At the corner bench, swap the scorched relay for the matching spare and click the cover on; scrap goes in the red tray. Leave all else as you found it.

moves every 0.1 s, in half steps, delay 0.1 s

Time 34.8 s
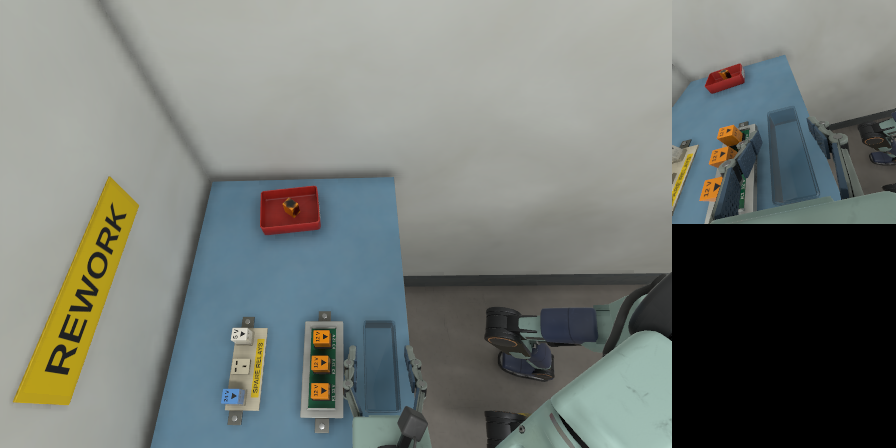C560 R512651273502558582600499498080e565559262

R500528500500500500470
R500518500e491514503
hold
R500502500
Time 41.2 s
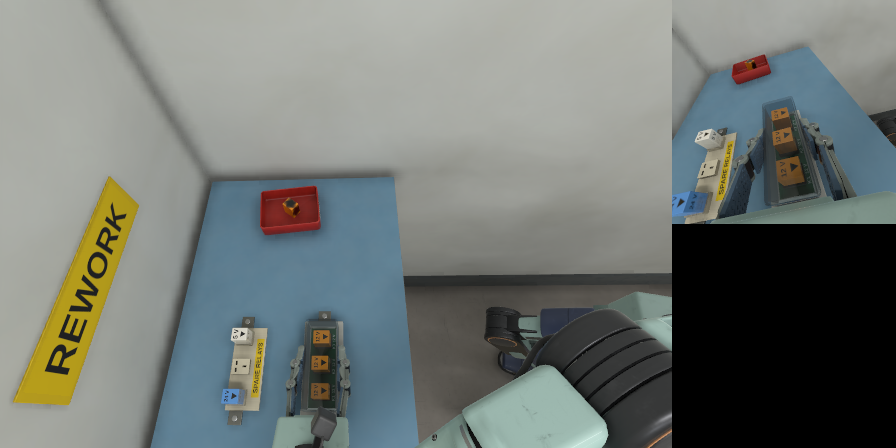C560 R486651274501557582600500499055e556577257

hold
hold
hold
hold
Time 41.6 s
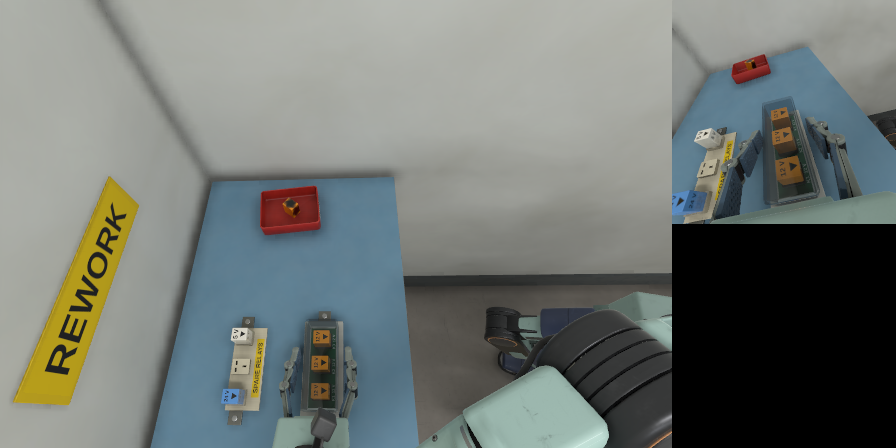C560 R487651274502557582600499499076e556577257

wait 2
R499490498500500500540
R500474494500500500540
R499448485500500500540
R501426480500500500540
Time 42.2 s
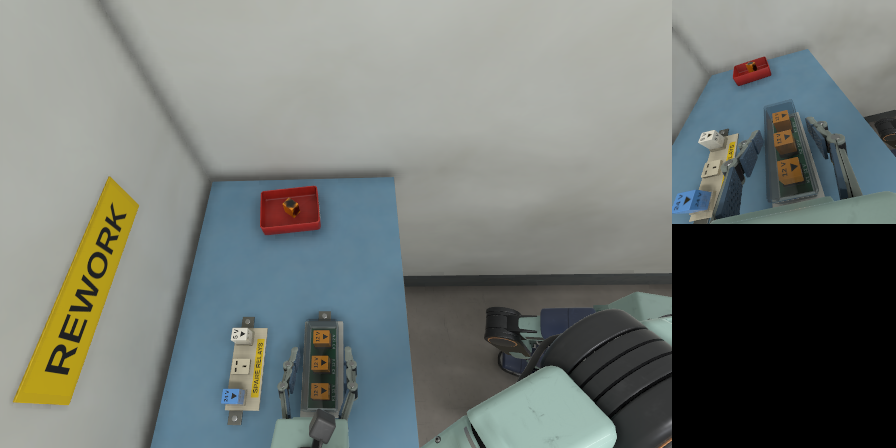C560 R487645272502557582600499499076e557575256

R511412479500500500540
R524410478500500500540
R542424480500500500540
R554442484500500500540
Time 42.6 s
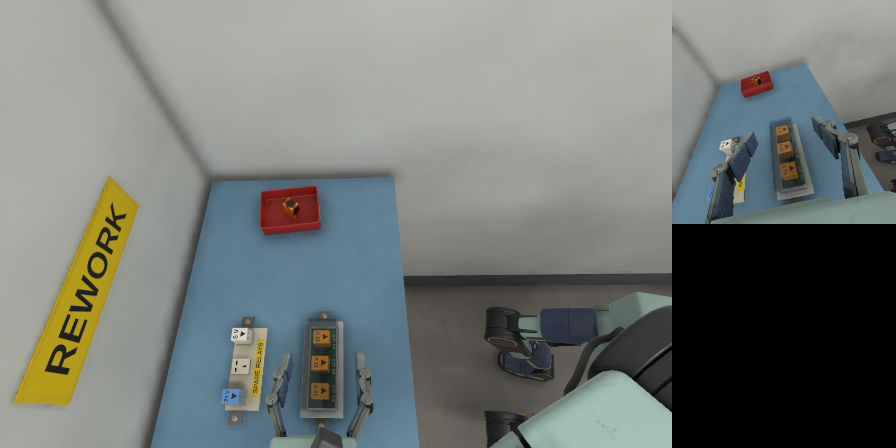C560 R492627267501557582600499499108e563564255

R546460491500502500530
R530476495
R512492498
R504498499
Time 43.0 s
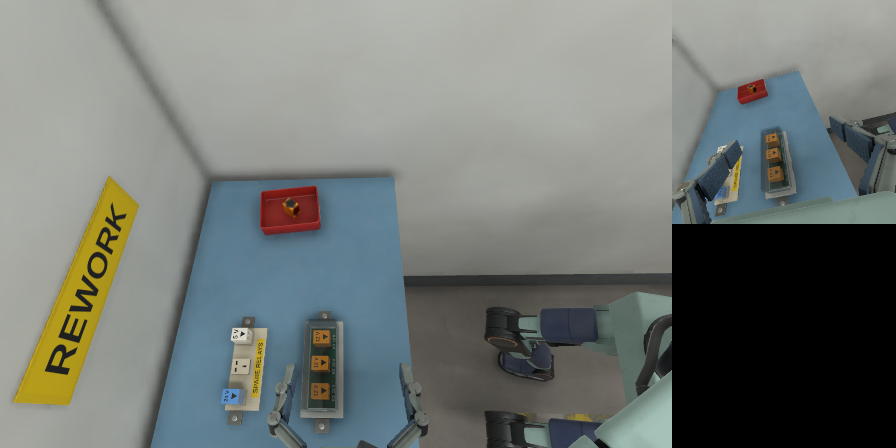C560 R499621266501558582600499499138e567558256

hold
hold
hold
hold
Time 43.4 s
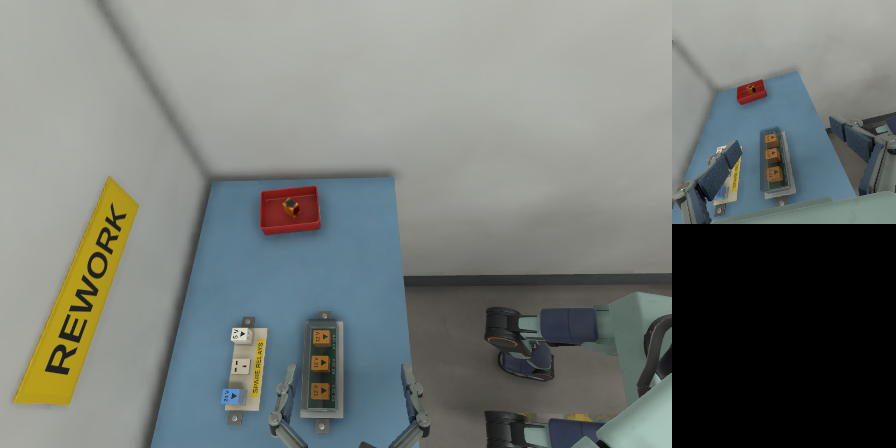C560 R499621266502558582600499498138e568558256

hold
hold
hold
hold
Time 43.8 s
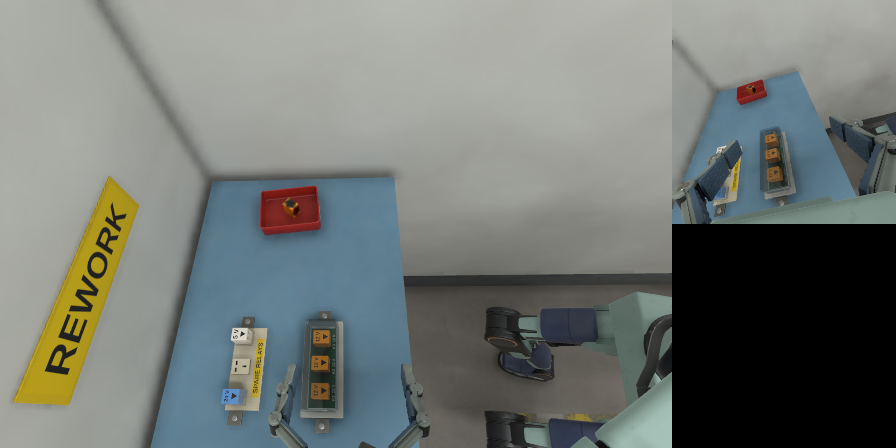C560 R499621266502557582600499498138e567558256

hold
hold
hold
hold
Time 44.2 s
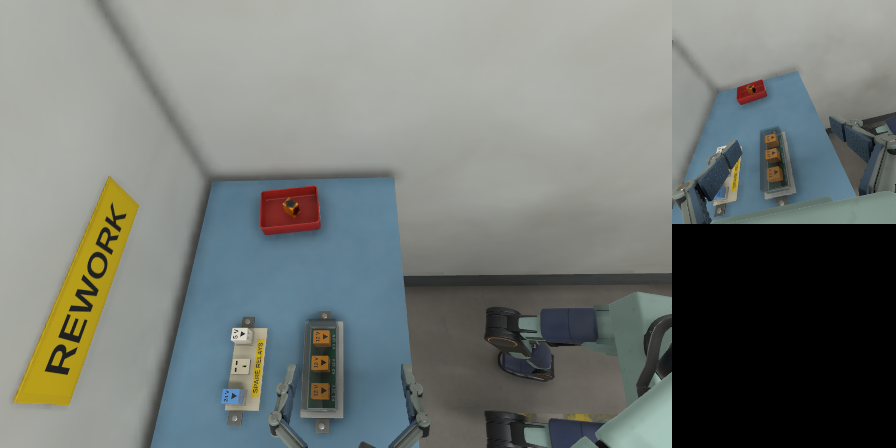C560 R499621266502557582600499498138e567558256

done
